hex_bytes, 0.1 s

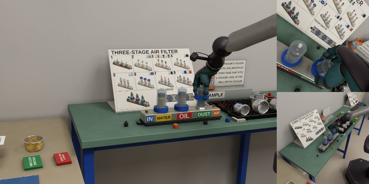R 266 303 1239, 0 100 0, -28 0 96, 51, tips 15 16 124, 22 81 125, 4 82 125, -13 75 121, -28 77 109. Base. Camera 409, 0 23 97, 100 -2 0

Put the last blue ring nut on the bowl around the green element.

7FF7FE854800800800A0B800800800800800800800800800800800800800800800800800800
